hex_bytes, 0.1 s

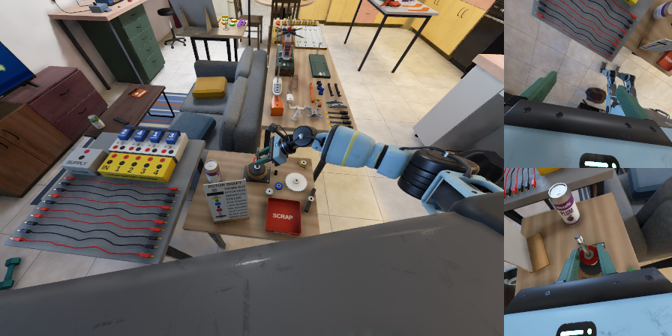R 25 533 418, -73 68 9, 13 0 99, 33. L -458 141 64, 0 100 0, 99 0 16, 110. Base. Head -9 55. Camera 651, 0 82 57, 100 0 0

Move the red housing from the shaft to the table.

89D7FF770800800800D30800800800800800800000800800800800800
